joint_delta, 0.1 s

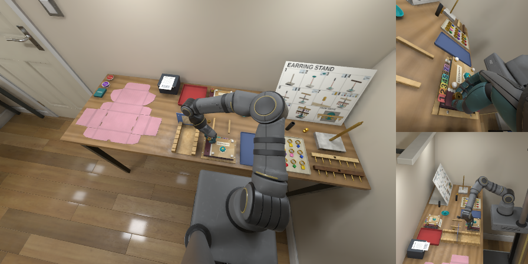R joints 4 61 57 97 -53 94 -169, 358 168 42, 0 0 -100, -45 -89 0, 13, tips 13 25 105, 19 52 105, 3 50 105. Torso joints 552. Base. Head 9 60. Camera 6 170 708, 50 8 -86, 16 -99 0

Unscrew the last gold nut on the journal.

R507509495474543498556499t500499500i500500500m500500500 B500500500
